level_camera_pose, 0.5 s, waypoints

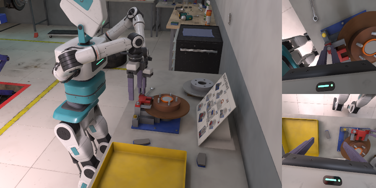R -24 601 1163, 0 100 0, 28 0 96, 128. L 8 768 1483, 0 100 0, 90 0 -43, 16. Base. Camera 909, 0 47 88, 100 0 0
R494650541500600500528500596128 L502692621500600500590500457016 B500500500

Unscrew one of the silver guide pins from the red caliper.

L502692621500600500579500438026
